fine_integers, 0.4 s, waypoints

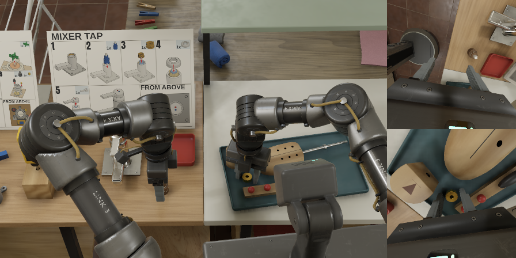R 545 12 19, 0 0 -100, -45 -89 0, 39. L 451 250 157, 0 0 -100, 100 -9 0, 76. Base. Camera -462 226 1409, 65 -5 -76, -10 -99 -3
54506,1156,1854,30546,-7243,58,3899,45084,25020,15658,-23130,-21194,-11,7624,0,0,0

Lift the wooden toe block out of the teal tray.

54439,1133,2803,30568,-7227,27,4423,45093,25027,15648,-23128,-21193,0,7624,3,-1,-3
